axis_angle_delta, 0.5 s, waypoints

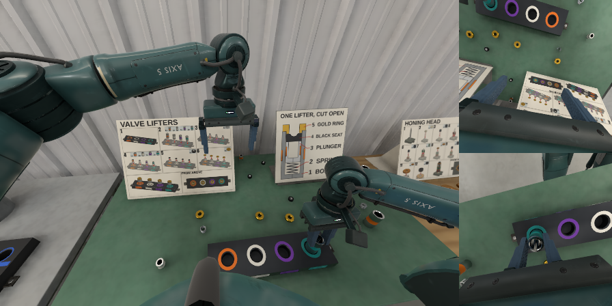R 262 -264 84, -18 0 -98, 0 100 0, 30. L 446 -49 273, 0 0 -100, 0 100 0, 110. Base. Head -7 38. Camera 115 -11 512, 78 -10 -62, -12 -99 0

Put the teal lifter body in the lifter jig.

right position: 0.0 0.0 -1.6; gripper: 0.0
left position: 0.0 0.0 0.0
base: 0.0 0.0 0.0
